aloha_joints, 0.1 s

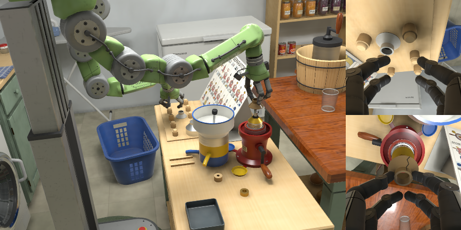R joints -17 40 20 50 137 122 49, 672 -22 271, 17 4 -98, -26 97 0, 24, tips 19 -20 147, 18 20 147, -18 9 143, -18 -9 143. L joints 14 -26 25 94 122 91 127, 377 400 90, 15 55 -82, -96 27 0, 43, tips 19 30 146, 18 -29 147, -18 -30 146, -18 30 147. Torso joints 772. Base. Camera 222 -1206 856, 8 88 -46, 99 -13 -7
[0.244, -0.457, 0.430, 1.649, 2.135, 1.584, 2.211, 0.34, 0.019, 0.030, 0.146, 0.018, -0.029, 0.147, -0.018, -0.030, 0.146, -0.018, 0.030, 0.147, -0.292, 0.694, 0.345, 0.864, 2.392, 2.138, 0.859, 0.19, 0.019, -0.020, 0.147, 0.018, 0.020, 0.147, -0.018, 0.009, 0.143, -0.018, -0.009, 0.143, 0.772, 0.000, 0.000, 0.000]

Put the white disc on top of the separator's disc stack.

[0.243, -0.450, 0.431, 1.643, 2.129, 1.594, 2.215, 0.34, 0.019, 0.029, 0.146, 0.018, -0.030, 0.147, -0.018, -0.029, 0.147, -0.018, 0.030, 0.147, -0.290, 0.693, 0.346, 0.864, 2.392, 2.139, 0.856, 0.07, 0.019, -0.015, 0.145, 0.018, 0.012, 0.144, -0.018, 0.013, 0.144, -0.018, -0.013, 0.144, 0.772, 0.000, 0.000, 0.000]
